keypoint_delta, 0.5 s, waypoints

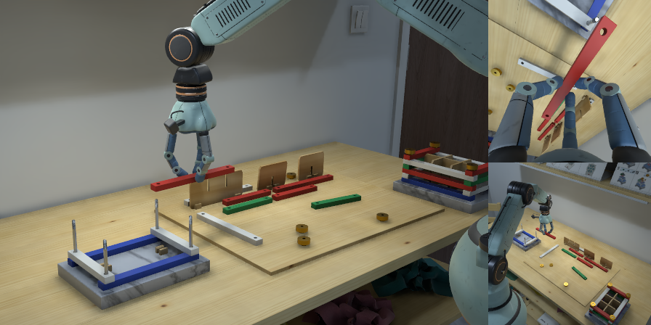R -97 375 1198, 1 100 0, -64 1 77, 21, tips 0 -20 147, 15 9 146, -15 10 146. Base. Camera 514, 0 28 96, 100 -1 0

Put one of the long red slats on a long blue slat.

R371487394487501509505500487t500507497i498495498m501496499
